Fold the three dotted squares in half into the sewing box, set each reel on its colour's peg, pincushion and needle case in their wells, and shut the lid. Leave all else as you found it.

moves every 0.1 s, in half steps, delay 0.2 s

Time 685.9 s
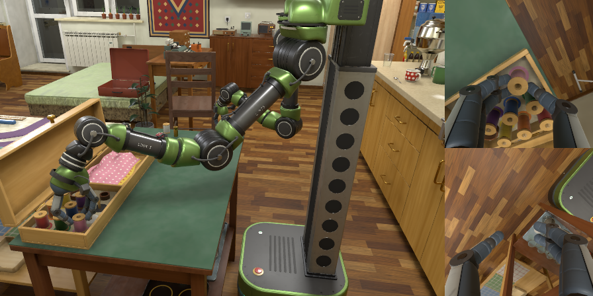C524 R499662672500600500557501418050t500466646i512532647m488533647e578633612 L406632432500600500429500430022t500520646i512479647m488483646e494603478

hold
Lt500493498i500506498m500504499
Lt500498500i500502500m500501500
Lt500501500i500499500m500499500
Lt500502500i500498500m500498500
Lt500503500i500497500m500497500
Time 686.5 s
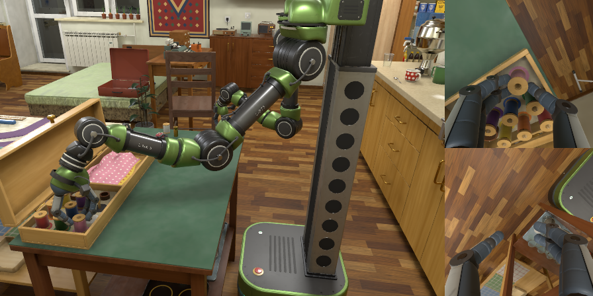C524 R499662672500600500557501418050t500466646i512532647m488533647e578633612 L406632432500600500429500430025t500522646i512477647m488482647e494603478

Lt500504500i500496500m500495500
Lt500505500i500495500m500493500
Lt500504499i500499500
Lt500502499
hold
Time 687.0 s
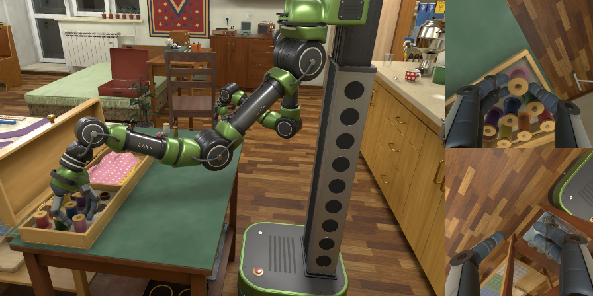C524 R499662672500600500557501418050t500466646i512532647m488533647e578633612 L406632432500600500429500430033t500526646i512474647m488478647e494603478

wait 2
L502484500
L502470502
L502458502
L503458504
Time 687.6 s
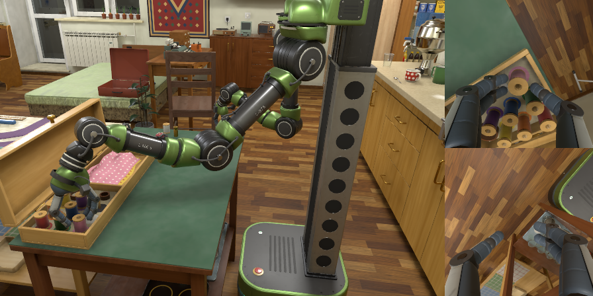C524 R499662672500600500557501418050t500466646i512532647m488533647e578633612 L406631432500600500429500430036t500528645i512474647m488474647e494602477

L505466509
L508474515500502500500
L510482529500506500500
L514486543500508500500i500499500
